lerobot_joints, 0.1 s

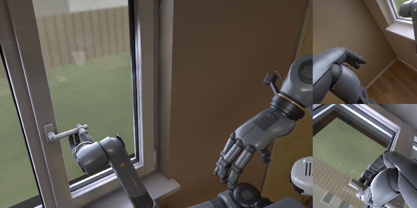R joints 77 19 33 82 103 90 19, 557 -564 1714, 3 -95 30, 6 -30 -95, 10, tips 17 31 123, 24 58 125, 6 58 124, -14 58 122. L joints 169 38 -83 59 126 -115 65, 297 -50 1872, 0 0 -100, -100 0 0, 96, tips 17 13 122, 29 -106 124, 6 -107 125, -18 -107 121. Torso joints 946. Camera 662 293 2280, -37 -79 -49, -91 42 0
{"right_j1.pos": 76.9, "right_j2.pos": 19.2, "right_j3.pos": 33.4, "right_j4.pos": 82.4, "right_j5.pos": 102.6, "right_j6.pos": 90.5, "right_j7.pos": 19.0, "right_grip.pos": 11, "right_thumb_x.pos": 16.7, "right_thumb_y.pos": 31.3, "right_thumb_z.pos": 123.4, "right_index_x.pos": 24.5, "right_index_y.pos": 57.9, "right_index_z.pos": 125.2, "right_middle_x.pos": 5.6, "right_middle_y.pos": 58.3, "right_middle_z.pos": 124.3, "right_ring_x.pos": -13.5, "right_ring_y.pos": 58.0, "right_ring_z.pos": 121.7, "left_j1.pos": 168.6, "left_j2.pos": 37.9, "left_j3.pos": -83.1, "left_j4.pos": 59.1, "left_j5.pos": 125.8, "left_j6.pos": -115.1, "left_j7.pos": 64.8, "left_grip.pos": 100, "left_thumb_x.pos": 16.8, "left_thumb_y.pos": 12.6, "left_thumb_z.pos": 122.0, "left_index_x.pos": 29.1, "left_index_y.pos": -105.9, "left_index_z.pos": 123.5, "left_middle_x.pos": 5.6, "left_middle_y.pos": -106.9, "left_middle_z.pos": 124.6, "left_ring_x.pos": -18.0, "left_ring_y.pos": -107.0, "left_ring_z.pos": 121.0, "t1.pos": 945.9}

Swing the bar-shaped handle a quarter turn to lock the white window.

{"right_j1.pos": 76.1, "right_j2.pos": 18.5, "right_j3.pos": 35.0, "right_j4.pos": 83.5, "right_j5.pos": 104.3, "right_j6.pos": 88.8, "right_j7.pos": 22.8, "right_grip.pos": 0, "right_thumb_x.pos": 22.8, "right_thumb_y.pos": 70.3, "right_thumb_z.pos": 103.9, "right_index_x.pos": 22.4, "right_index_y.pos": 32.4, "right_index_z.pos": 113.0, "right_middle_x.pos": 5.6, "right_middle_y.pos": 47.5, "right_middle_z.pos": 119.2, "right_ring_x.pos": -12.5, "right_ring_y.pos": 50.0, "right_ring_z.pos": 118.7, "left_j1.pos": 168.4, "left_j2.pos": 37.2, "left_j3.pos": -83.1, "left_j4.pos": 58.3, "left_j5.pos": 125.6, "left_j6.pos": -115.0, "left_j7.pos": 64.6, "left_grip.pos": 100, "left_thumb_x.pos": 16.8, "left_thumb_y.pos": 12.6, "left_thumb_z.pos": 122.0, "left_index_x.pos": 29.1, "left_index_y.pos": -105.9, "left_index_z.pos": 123.5, "left_middle_x.pos": 5.6, "left_middle_y.pos": -106.9, "left_middle_z.pos": 124.6, "left_ring_x.pos": -18.0, "left_ring_y.pos": -107.0, "left_ring_z.pos": 121.0, "t1.pos": 946.1}
